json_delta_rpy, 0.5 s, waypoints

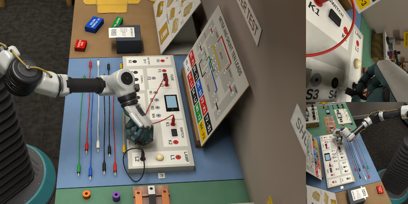R 192 -773 61, -54 -15 -83, 26 -97 1, 0, tips 18 35 106, 19 56 108, 7 45 63, -10 43 56, -22 42 51. Base. Camera -481 -1370 1131, 56 45 -69, 65 -76 3

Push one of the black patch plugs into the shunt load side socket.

{"arm": {"position": {"x": -2.0, "y": -0.4, "z": -2.2}, "thumb": {"thumb_x": 0.8, "thumb_y": 8.1, "thumb_z": -3.1}, "index": {"index_x": 2.2, "index_y": -8.7, "index_z": -4.8}, "middle": {"middle_x": 0.0, "middle_y": 0.0, "middle_z": -0.1}, "ring": {"ring_x": -0.1, "ring_y": 0.1, "ring_z": -0.2}, "little": {"little_x": 0.3, "little_y": 0.0, "little_z": 0.0}}, "base": {"forward": 0.1, "left": 0.1, "turn_left": 0.0}}
